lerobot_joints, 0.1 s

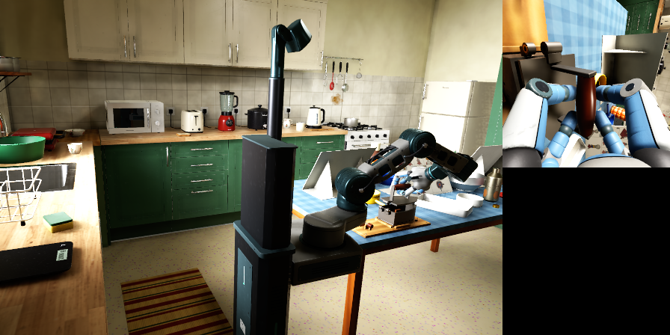R joints -20 35 46 79 -81 38 1, 628 229 185, -4 82 -57, 69 44 58, 38, tips 0 -29 156, 28 0 156, 0 28 157, -29 0 157. Torso joints 528. Base. Camera -586 -913 633, 37 90 -24, 93 -37 3
{"j1.pos": -19.7, "j2.pos": 35.3, "j3.pos": 46.2, "j4.pos": 79.3, "j5.pos": -81.1, "j6.pos": 37.9, "j7.pos": 0.6, "grip.pos": 24, "thumb_x.pos": 0.0, "thumb_y.pos": -29.1, "thumb_z.pos": 156.5, "index_x.pos": 28.5, "index_y.pos": 0.0, "index_z.pos": 156.3, "middle_x.pos": 0.0, "middle_y.pos": 27.9, "middle_z.pos": 156.8, "ring_x.pos": -28.8, "ring_y.pos": 0.0, "ring_z.pos": 157.2, "t1.pos": 528.0, "forward.pos": 0.0, "left.pos": 0.0, "turn_left.pos": 0.0}

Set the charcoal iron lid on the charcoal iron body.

{"j1.pos": -19.8, "j2.pos": 35.5, "j3.pos": 46.2, "j4.pos": 79.4, "j5.pos": -81.1, "j6.pos": 37.9, "j7.pos": 0.5, "grip.pos": 15, "thumb_x.pos": 0.0, "thumb_y.pos": -12.6, "thumb_z.pos": 149.0, "index_x.pos": 4.7, "index_y.pos": 0.0, "index_z.pos": 145.2, "middle_x.pos": -1.0, "middle_y.pos": 2.9, "middle_z.pos": 143.8, "ring_x.pos": -1.9, "ring_y.pos": 0.0, "ring_z.pos": 143.5, "t1.pos": 528.1, "forward.pos": 0.0, "left.pos": 0.0, "turn_left.pos": 0.0}
